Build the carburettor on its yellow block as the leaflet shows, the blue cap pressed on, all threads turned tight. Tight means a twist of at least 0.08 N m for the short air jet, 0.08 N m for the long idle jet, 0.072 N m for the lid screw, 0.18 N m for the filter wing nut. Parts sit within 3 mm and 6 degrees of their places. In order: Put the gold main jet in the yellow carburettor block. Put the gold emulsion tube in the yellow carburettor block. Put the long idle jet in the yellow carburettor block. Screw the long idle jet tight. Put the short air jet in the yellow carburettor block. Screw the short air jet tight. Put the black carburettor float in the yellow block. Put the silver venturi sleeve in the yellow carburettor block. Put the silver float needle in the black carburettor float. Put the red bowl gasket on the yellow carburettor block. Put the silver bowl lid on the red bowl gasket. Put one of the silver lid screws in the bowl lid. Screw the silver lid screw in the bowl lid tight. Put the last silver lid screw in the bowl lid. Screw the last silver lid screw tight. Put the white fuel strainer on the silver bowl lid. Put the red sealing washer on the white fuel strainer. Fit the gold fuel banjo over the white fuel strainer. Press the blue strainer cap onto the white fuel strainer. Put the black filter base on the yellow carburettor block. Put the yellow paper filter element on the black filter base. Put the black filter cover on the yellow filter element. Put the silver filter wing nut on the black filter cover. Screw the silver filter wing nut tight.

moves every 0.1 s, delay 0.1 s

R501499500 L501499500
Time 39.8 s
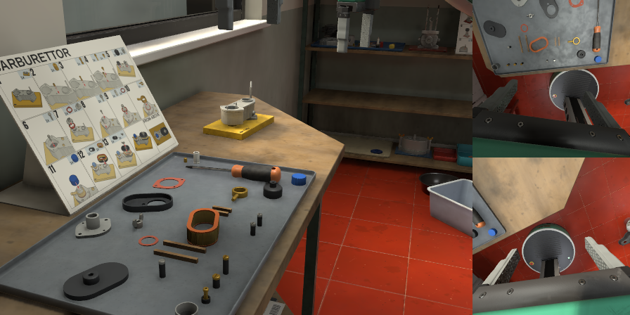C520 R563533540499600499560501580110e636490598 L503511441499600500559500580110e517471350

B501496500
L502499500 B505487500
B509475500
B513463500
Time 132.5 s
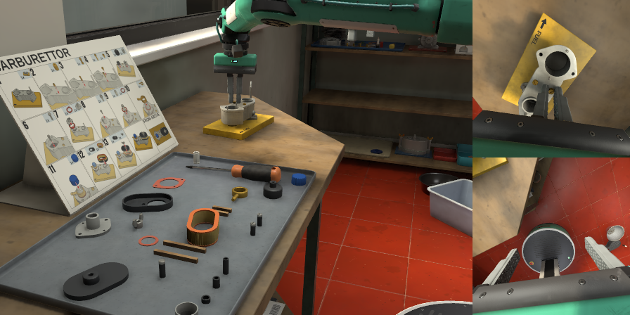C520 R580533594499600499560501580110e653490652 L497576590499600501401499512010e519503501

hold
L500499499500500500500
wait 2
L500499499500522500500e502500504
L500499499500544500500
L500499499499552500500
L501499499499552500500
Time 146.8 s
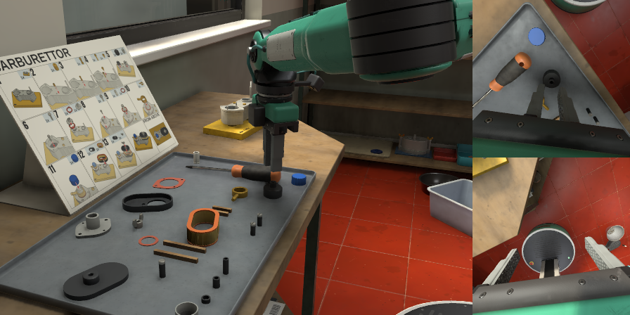C520 R580533594500600499560501580110e653489652 L515580474500600501534501406023e541507385

hold
hold
L501499500
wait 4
L502499501
L502499502
hold
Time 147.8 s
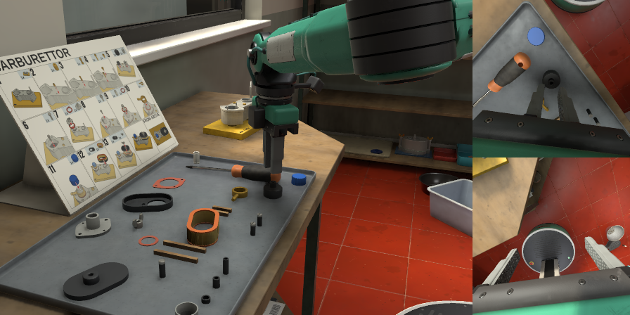C520 R580533593500600500560501580110e653489652 L515580474500600501533501406023e540507385

hold
hold
L502507499499499501500
L502515499
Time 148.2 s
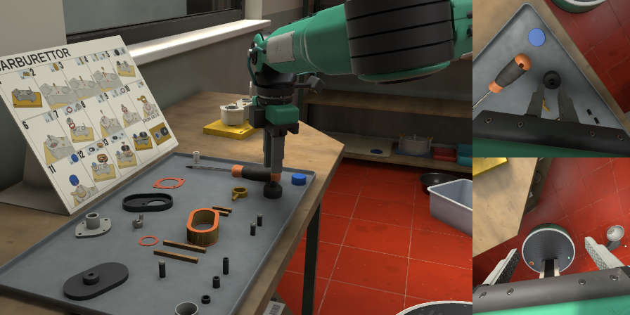C520 R580533593500600500560501580110e653489652 L515581474500600501534501406023e540507385

L502515500
L501511500
L502506500
hold
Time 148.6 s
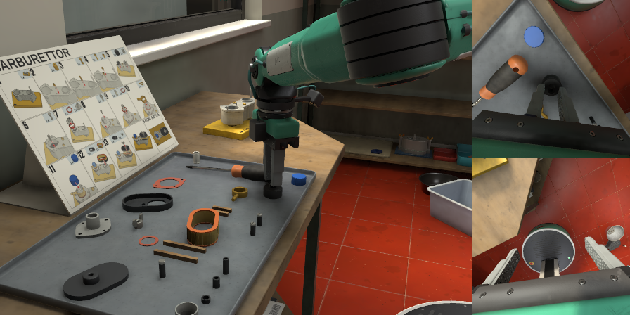C520 R580533593500600499560501580110e653489652 L515587474499600500534500406023e539508387

hold
L501499500500500500477
hold
hold
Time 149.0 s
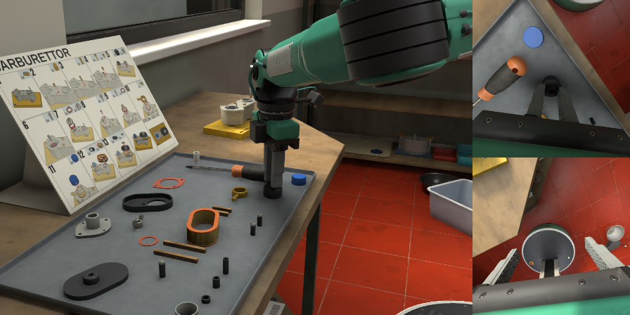C520 R580533593500600499560501580110e653489652 L515587474500600500534500406012e539508387

hold
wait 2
L501494500
L501487500
L501479501
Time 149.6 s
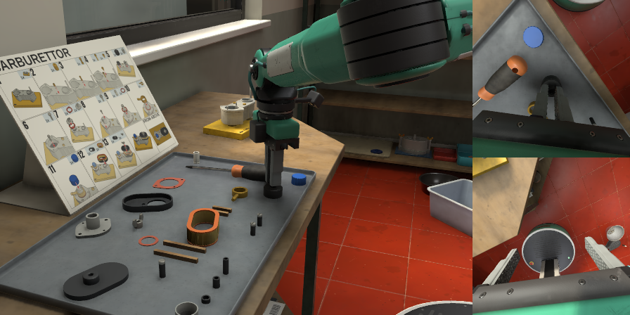C520 R580533593500600499560501580110e653489652 L515586474499600500534500406012e540508386

L501474502500499500500
L499471512500494500500
L497471524500489500500
Re499502500 L494476536500486500500e472494531
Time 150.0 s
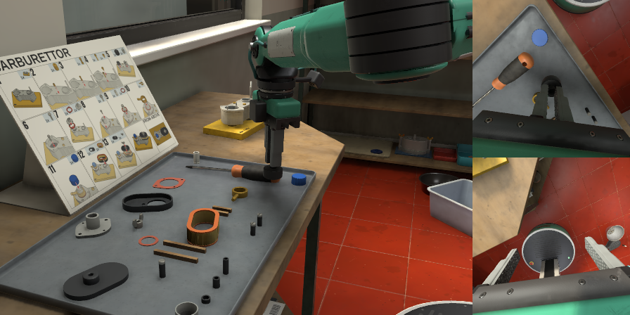C520 R580533593500600500560501580110e653489652 L515574477499600500540501408012e537506389

L492482545500484500500
L491485549500484500500
L492487549500484500500
L492486549500484500500
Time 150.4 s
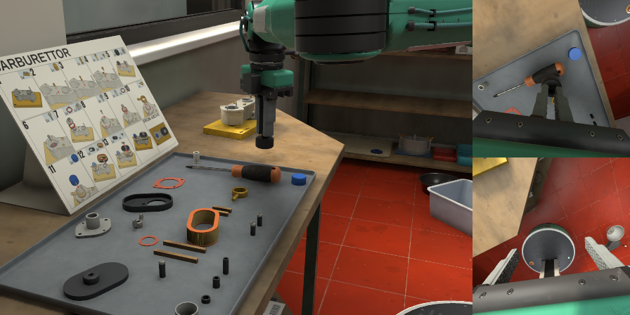C520 R580533594500600499560501580110e653489652 L511567497500600500561500421012e523504407

L492486549500484500500e476492549
L492487548500484501500e480490547
L492488549500484501500
L492489550501484501500
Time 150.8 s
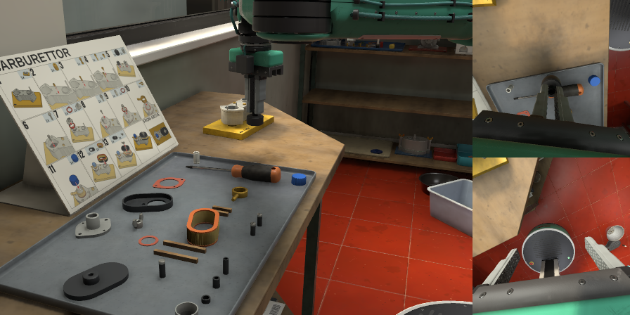C520 R580533594500600500560501580110e653490652 L507561518500600499579500438012e514500429

L492491549501484501500
L491493549500484500500
L491494549500484500500
L492497550501484501500e497496550
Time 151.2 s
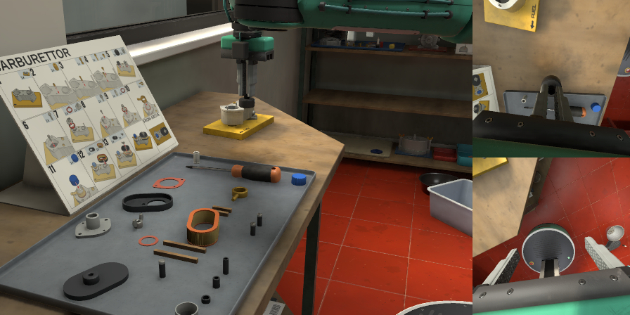C520 R580533594500600500560501580110e653489652 L502558541501600499591499459012e510500451

L492498550501484501500
L491498549500484501500
L491500549500484501500
L491504548501485501500
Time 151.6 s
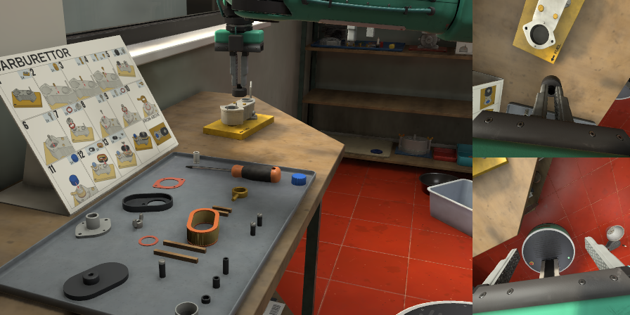C520 R580533594500600500560501580110e653489652 L498557563501600499599499483012e511499473

L492509543501486501500
L495516529501489501500
L497519513501494501500e505508517
Re498499499 L499514503
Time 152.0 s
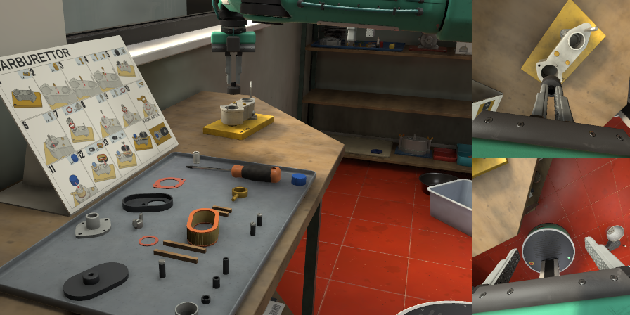C520 R580533594499600499560501580110e653490652 L496563579500600500600500502012e514502488

L499506499e500506504
L501502499e501507503
L501504498e501505502
L500502499
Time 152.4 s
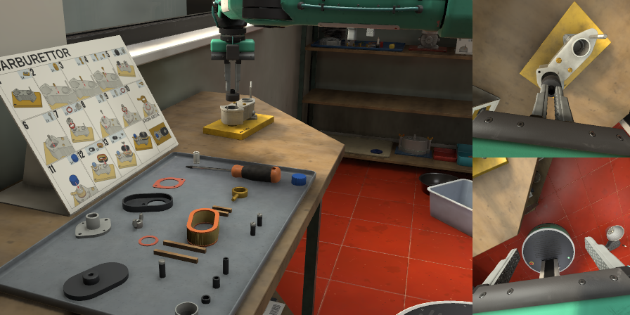C520 R580533594500600500560501580110e653489652 L495566580500600501600500503012e514504488

hold
L501498499
hold
hold
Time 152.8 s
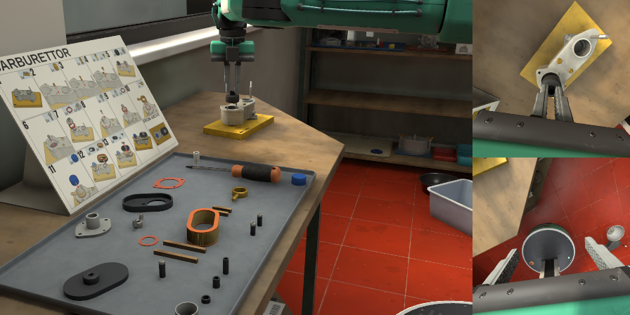C520 R580533594499600499560501580110e653489652 L495567580500600501600500503012e514504488

hold
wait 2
L501499498
hold
hold
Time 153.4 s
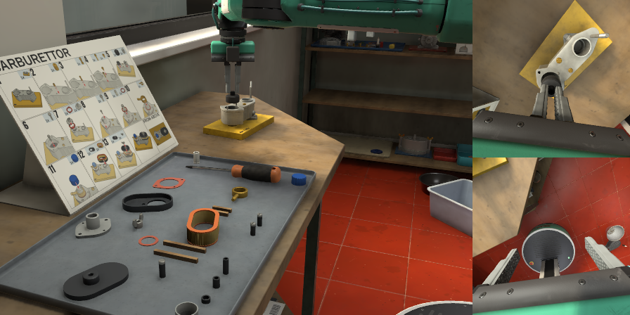C520 R580533594499600499560501580110e653489652 L495567579500600501600500503012e514504487

L500499499
hold
hold
L501501499
L500504499499500500500
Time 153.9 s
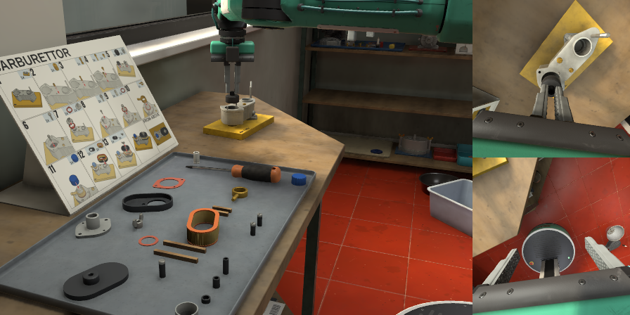C520 R580533594499600499560501580110e653489652 L495567579500600500600500503012e514504488

L500505499
L500504499
L501503499
L501503499
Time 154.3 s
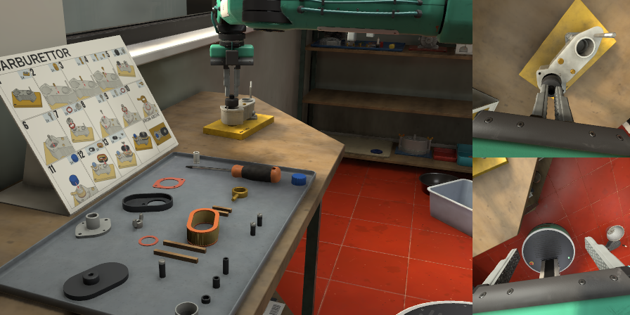C520 R580533594499600499560501580110e653489652 L495570579500600499600500503012e514505488

L501504499
L501504499
L501504499
L501504499
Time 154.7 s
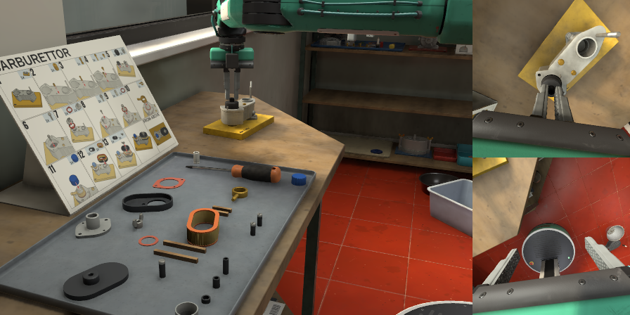C520 R580533594499600499560501580110e653489652 L495572579500600500600500503012e514506488

L501505499
L501504499
L501504500
L500504500
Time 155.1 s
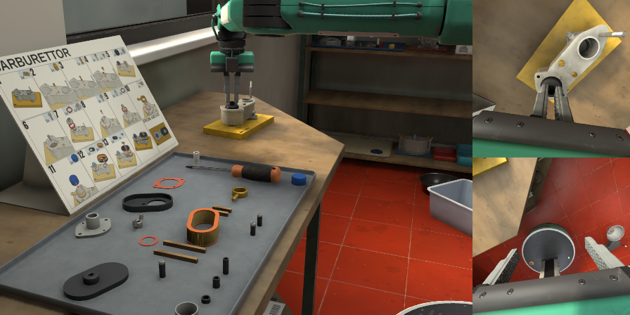C520 R580533594499600499560501580110e653489652 L495574579500600500600500503012e514508488

L500504499
L501504499
L501503499500499500510
L501501499500500500505
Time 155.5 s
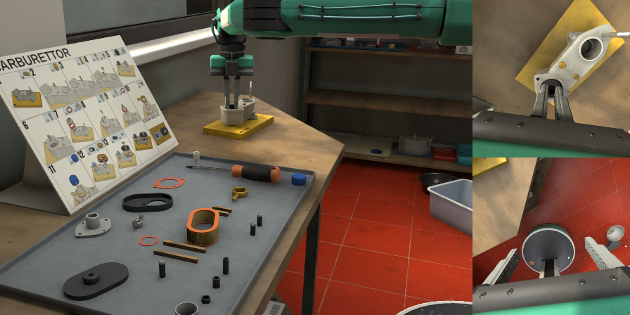C520 R580533594499600499560501580110e653489652 L495576579500600499600500503012e514509489

hold
hold
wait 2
L501492500
L500484497500499500500
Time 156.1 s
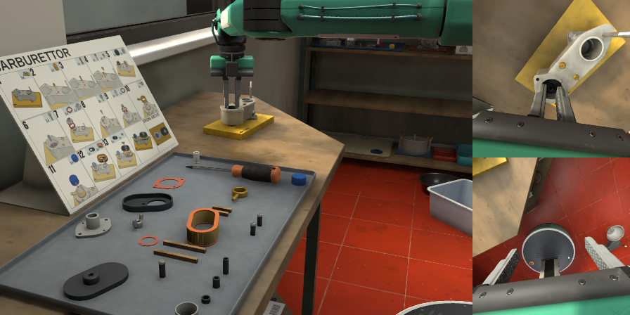C520 R580533594499600499560501580110e653489652 L495576579500600499600500503017e514508489

L500478484500496500500
L499478469500492500500e492487473
L498485457500490500500e491489461
L498493448500489500520e492493451
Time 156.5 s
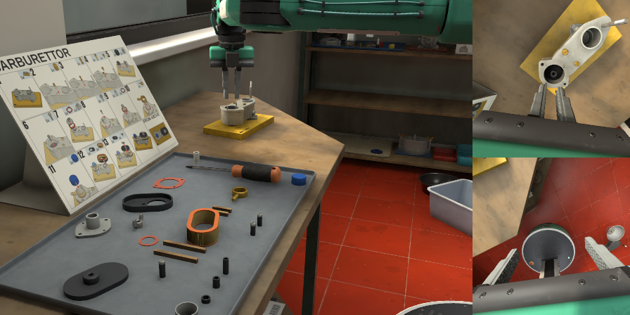C520 R580533594499600499560501580110e653489652 L494567570500600499599500511017e511503476

L498499445500489500500
L497499445500489500500
L498499445500489499500
L498500445499489499500
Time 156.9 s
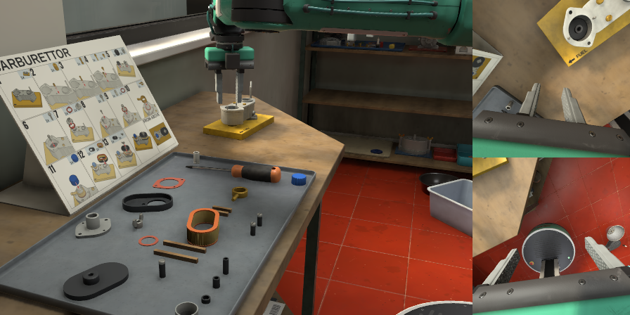C520 R580533594499600499560501580110e653490652 L493567547500600500596500528037e510503452

L498500445499489500500e506498451
L498500446500489500500
L498501446500489499500
L498502445499489499500
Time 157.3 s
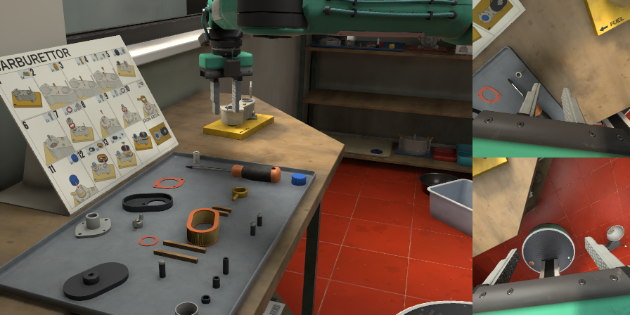C520 R580533594499600499560501580110e653489652 L492567526500600500591500542037e512502435

L498501446499489500500
L499501447500489500500
L499501447500489500500e521499459
L498501446500489500500
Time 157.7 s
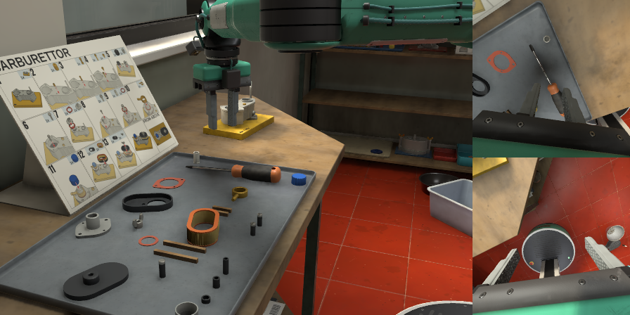C520 R580533594500600499560501580110e653489652 L490568502500600500583500556037e520504413

L498501446499489500500
L498501446499489500500
L498500446500489500500
L499501447500489500500
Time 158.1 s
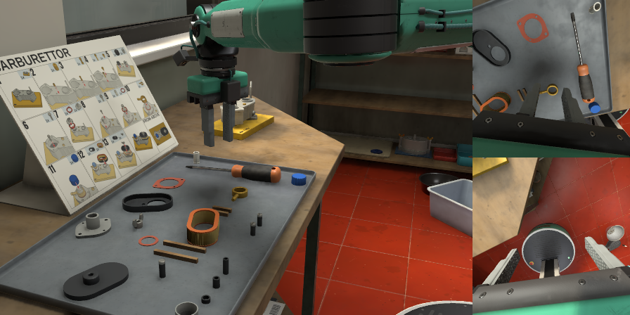C520 R580533593500600499560501580110e653489652 L489569475500600500570500571037e535505391

L499501447500489500500
L498501446499489500500
L498501446499489500500
L498501447500489500500
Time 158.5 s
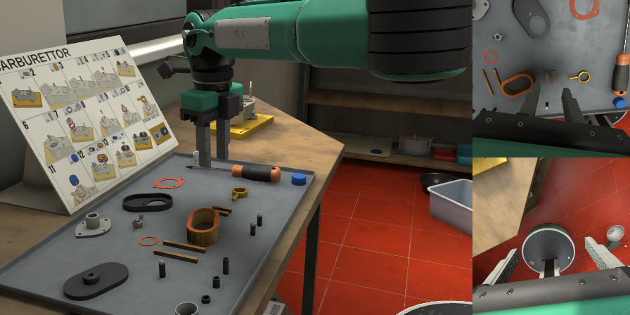C520 R580533593500600499560501580110e653489652 L488570454500600500559500581037e546506381

L498500447500489500500
L499500447500489500500e527503484
L499501447499489500500e526505486
L498501446499489500500
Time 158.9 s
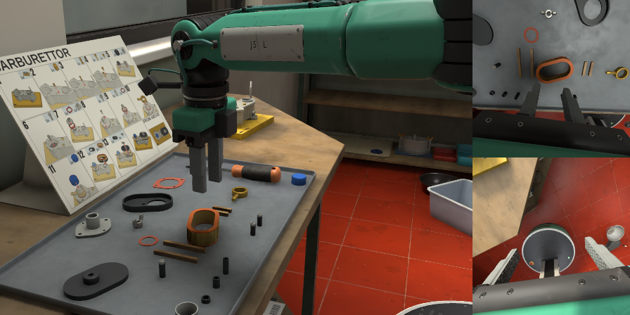C520 R580533593500600499560501580110e653489652 L486571430500600501544499590037e559507371

L498501447500489500500
L498501447500489501500
L498501446499489501500e517504493
L499501446499489500500
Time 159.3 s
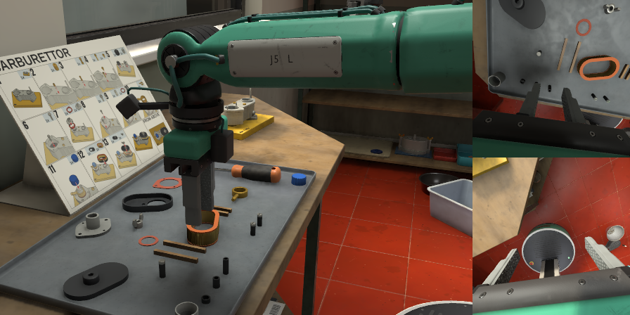C520 R580533593500600499560501580110e653489652 L485572403500600501526499596037e571509365

L498504448500489500500
L498507452500490500500
L499512465499492501500
L501516479499495501500
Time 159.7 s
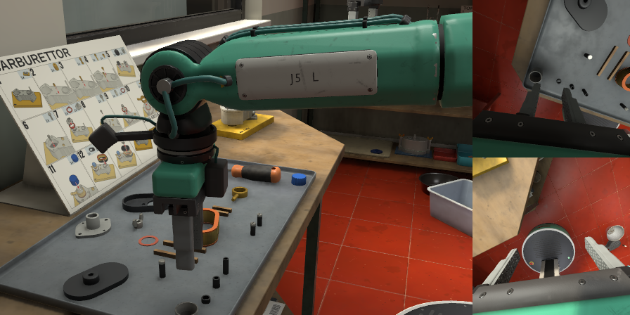C520 R580533593500600500560501580110e653489652 L483575383501600501512499599037e574509364

L501512491
L501506497500499500500
hold
L501500501
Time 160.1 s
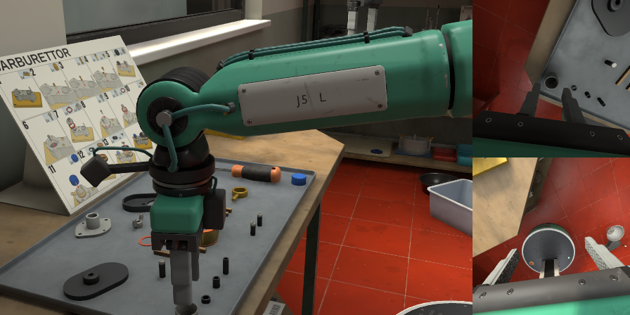C520 R580533594500600499560501580110e653489652 L483581377500600501507499600037e574508364

hold
hold
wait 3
L502498501
hold
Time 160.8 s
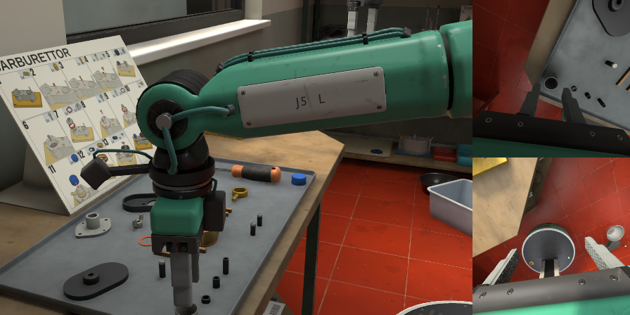C520 R580533593500600499560501580110e653489652 L483581377500600501507499600037e574508364

hold
hold
L500507500499500501500
L499514500
L500514500
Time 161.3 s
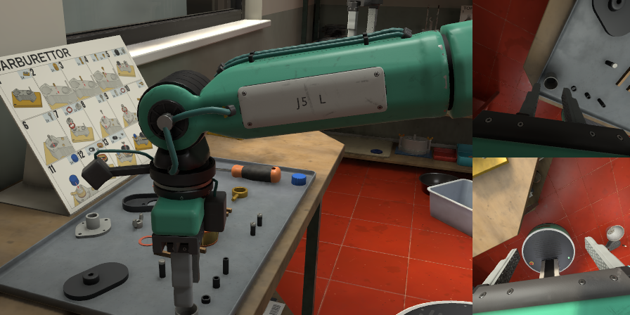C520 R580533593500600499560501580110e653489652 L483583377499600500507500600037e574508364

L501510500e498503501
L502506500
hold
L501499500500500500463
